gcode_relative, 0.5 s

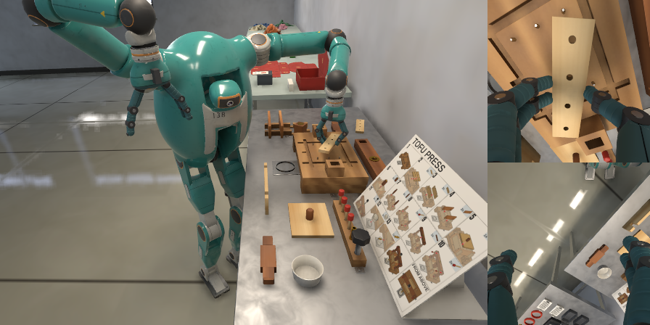R 350 -337 1138, 0 1 -100, 0 100 1, 126, tips 0 -75 146, 12 74 147, -12 74 147. L 382 306 880, 0 1 -100, 93 38 1, 34, tips 0 26 145, 12 -25 146, -12 -26 146. Base. Camera 1039 -576 1418, -70 50 -51, 60 80 -5

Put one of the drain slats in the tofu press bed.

T2 G91 G1 X-1.1 Y41.8 Z-0.4 A-0.2 B-0.1 C25.0 S19.6
